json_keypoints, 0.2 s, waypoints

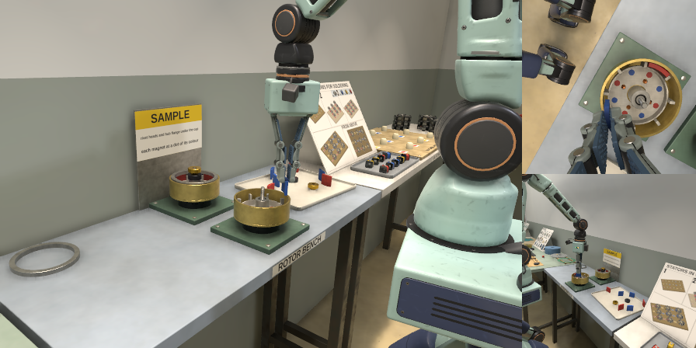R 350 -75 129, 0 0 -100, 81 58 0, 6. Base. Camera 61 640 358, 42 -86 -29, -89 -45 4
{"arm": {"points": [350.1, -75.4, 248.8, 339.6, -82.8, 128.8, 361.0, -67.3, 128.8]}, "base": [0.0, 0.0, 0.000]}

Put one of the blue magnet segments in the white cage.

{"arm": {"points": [348.8, -76.4, 239.7, 340.8, -81.9, 119.7, 357.0, -70.1, 119.8]}, "base": [0.0, -0.1, 0.000]}
